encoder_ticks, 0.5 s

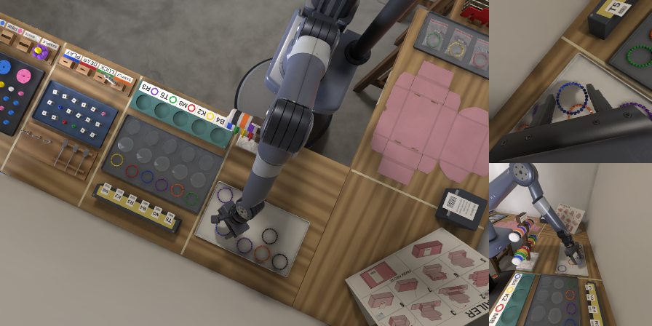R joints -3 62 77 114 -15 99, 693 -21 63, 57 -21 -80, -53 -84 -15, 63. Torso joints 541. Base. Camera 512 -11 1108, -6 -4 -100, -41 91 -1
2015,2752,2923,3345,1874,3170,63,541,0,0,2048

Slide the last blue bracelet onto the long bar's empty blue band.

2278,2604,3171,3099,2310,3362,58,541,0,0,2048
